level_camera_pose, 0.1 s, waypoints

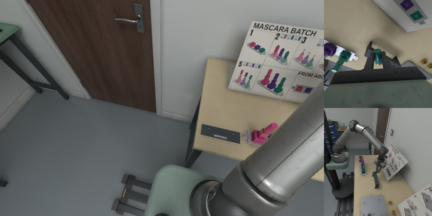R 641 504 310, 7 99 -14, 91 0 42, 21. Base. Camera 1458, 0 85 53, 100 0 0
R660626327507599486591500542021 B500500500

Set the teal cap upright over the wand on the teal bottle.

R638616306466560573591501542000 B500501500
